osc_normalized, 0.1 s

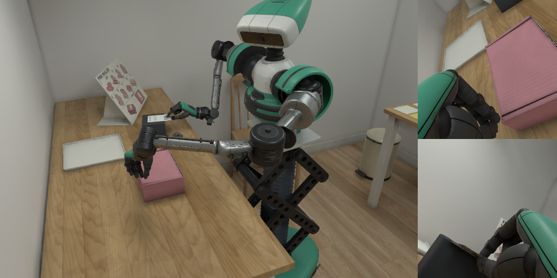R 358 -412 926, 89 -19 -43, 42 -9 90, 0, tips 16 44 123, 16 55 125, 6 44 67, -10 40 59, -21 39 54. L 576 129 983, 2 -9 -100, -13 99 -9, 0, tips 14 -39 123, 22 -48 125, 4 -49 125, -13 -51 122, -28 -53 109. Base. Camera 685 1074 1605, -30 -83 -47, -94 35 -2

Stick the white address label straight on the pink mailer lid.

[-0.025, 0.005, 0.009, 0.000, 0.000, 0.000, 0.99, 0.000, 0.000, 0.000, 0.000, 0.000, 0.000, 0.000, 0.000, 0.000, 0.000, 0.000, 0.000, 0.000, 0.000, 0.000, 0.000, 0.000, 0.000, 0.000, 0.000, 0.000, 0.99, 0.000, 0.000, 0.000, 0.000, 0.000, 0.000, 0.000, 0.000, 0.000, 0.000, 0.000, 0.000, 0.000, 0.000, 0.000, 0.000, 0.000, 0.000]
